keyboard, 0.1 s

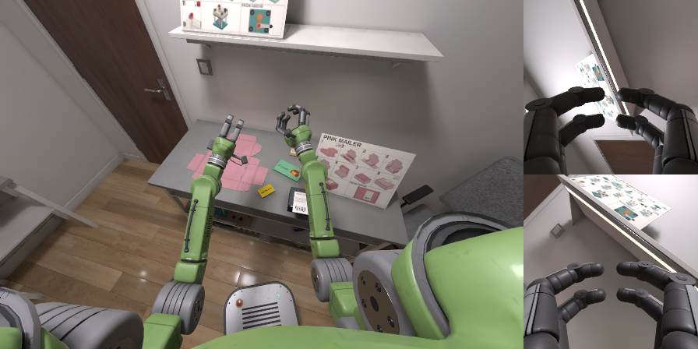R 99 380 584, -28 -31 91, 71 -70 -2, 13, tips 18 -15 131, 18 15 131, -18 15 131, -18 -14 131. L -91 376 521, 32 -33 89, -31 85 42, 13, tips 18 15 131, 18 -15 130, -18 -15 130, -18 15 130. Base. Head -9 53. Camera 838, 0 80 60, 100 0 0

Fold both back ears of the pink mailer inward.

R> d1 L> d1 B 2 7 -0.4
